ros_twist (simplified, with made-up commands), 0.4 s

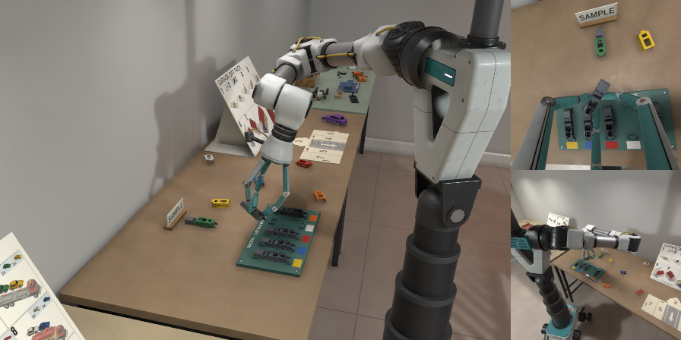R 382 -226 86, 30 -1 -96, -86 -45 -26, 28, tips 0 -17 200, 19 12 200, -19 12 200. Base. Camera 641 972 746, -19 -89 -41, -98 19 3

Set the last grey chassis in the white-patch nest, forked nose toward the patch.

twist: {linear: {x: -0.168, y: -0.071, z: -0.060}, angular: {x: 0.16, y: 0.40, z: 1.15}}
gripper: {position: 0.014}
thumb: {thumb_x: 0.000, thumb_y: 0.000, thumb_z: 0.000}
index: {index_x: 0.000, index_y: 0.000, index_z: 0.000}
middle: {middle_x: 0.000, middle_y: 0.000, middle_z: 0.000}
cmd_vel: {linear: {x: 0.000, y: 0.000}, angular: {z: 0.000}}
